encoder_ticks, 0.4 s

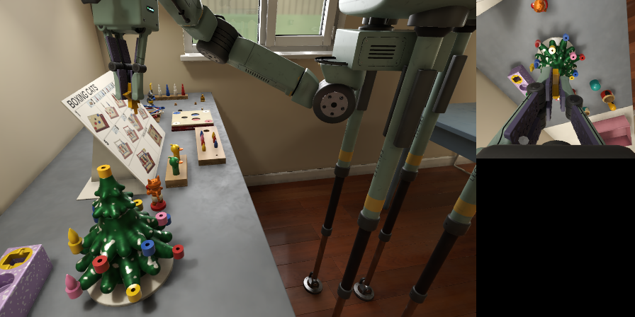R joints 12 111 -61 81 -71 108 0, 649 310 317, 3 20 -98, -98 17 1, 7. Torso joints 609. Base. Camera 432 728 422, 7 -87 -48, -100 -9 1
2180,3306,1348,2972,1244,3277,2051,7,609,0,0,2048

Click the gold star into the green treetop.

2032,3303,1287,2823,1200,3259,1890,0,609,0,0,2048
